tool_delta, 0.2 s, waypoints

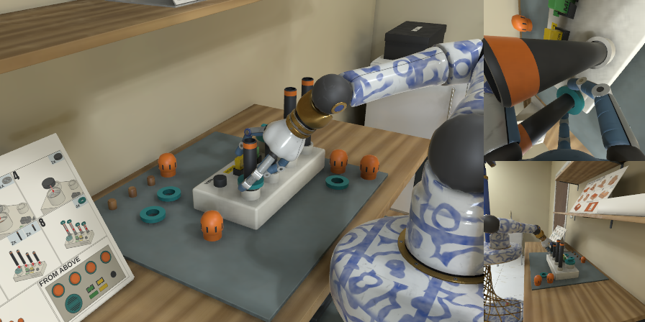R 14 501 960, -59 76 27, 50 60 -63, 67, tips 0 -51 147, 11 8 146, -52 30 147. Base. Camera 1433, -1 45 89, 100 2 0

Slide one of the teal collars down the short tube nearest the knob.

R501501502500501501485t500500500i494501498m507497500
